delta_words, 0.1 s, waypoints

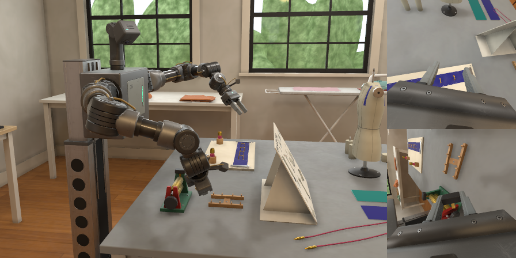R 26 482 1253, 12 65 76, 37 68 -64, 39. L 249 349 1967, 61 71 -36, -51 0 -86, 58. Camera 1326, 0 22 98, 100 1 0

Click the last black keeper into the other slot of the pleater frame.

R left 40 up 20 away 30 tipaway 13 ccw 14 tipright 27 close 11 L right 0
